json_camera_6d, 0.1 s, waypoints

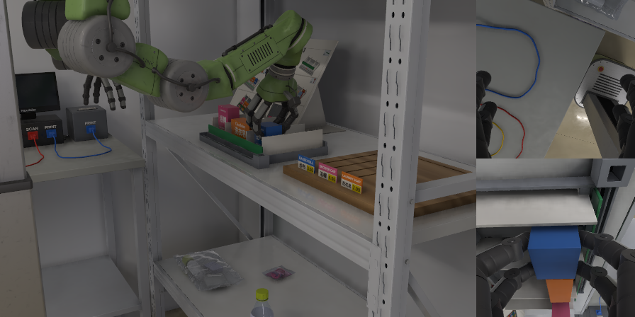R 73 -73 1327, -16 79 59, -89 14 -44, 39, tips 18 -28 146, 18 27 146, -18 27 146, -18 -28 146. L -411 -171 1675, 1 96 27, 72 17 -67, 126, tips 18 74 147, 18 -74 147, -18 -74 147, -18 74 147. Base. Camera 359, -1 -96 -27
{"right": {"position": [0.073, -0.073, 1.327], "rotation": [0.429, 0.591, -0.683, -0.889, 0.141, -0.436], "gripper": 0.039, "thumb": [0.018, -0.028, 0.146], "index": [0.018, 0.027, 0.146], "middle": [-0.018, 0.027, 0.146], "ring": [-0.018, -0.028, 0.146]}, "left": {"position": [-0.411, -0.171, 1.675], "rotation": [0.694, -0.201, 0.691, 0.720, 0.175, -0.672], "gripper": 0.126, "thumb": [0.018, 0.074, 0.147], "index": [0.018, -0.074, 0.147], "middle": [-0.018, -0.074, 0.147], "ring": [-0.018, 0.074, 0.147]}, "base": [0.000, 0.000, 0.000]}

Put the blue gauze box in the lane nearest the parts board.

{"right": {"position": [0.073, -0.070, 1.328], "rotation": [0.429, 0.591, -0.683, -0.889, 0.140, -0.436], "gripper": 0.025, "thumb": [0.018, -0.021, 0.144], "index": [0.018, 0.017, 0.144], "middle": [-0.018, 0.017, 0.144], "ring": [-0.018, -0.018, 0.144]}, "left": {"position": [-0.411, -0.171, 1.674], "rotation": [0.694, -0.201, 0.691, 0.720, 0.174, -0.672], "gripper": 0.126, "thumb": [0.018, 0.074, 0.147], "index": [0.018, -0.074, 0.147], "middle": [-0.018, -0.074, 0.147], "ring": [-0.018, 0.074, 0.147]}, "base": [0.000, 0.001, 0.001]}
